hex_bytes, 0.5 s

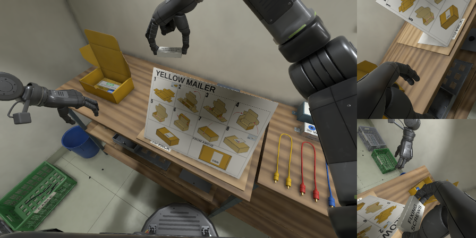R -24 209 418, 1 99 10, -100 0 8, 65, tips 15 7 125, 23 88 126, 6 87 125, -10 43 56, -22 42 51. L -356 432 350, -6 99 9, -83 0 -55, 66, tips 15 -6 124, 24 -87 125, 7 -87 126, -10 -40 66, -22 -39 59. Base. Head 2 50. Camera 1401, 0 79 62, 100 0 0

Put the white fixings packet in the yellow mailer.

8068077FD8008008007A38008008008008008008008008008008008008008008008018088008008008004F3800800800800800800800800800800800800800800800896B6D773800800
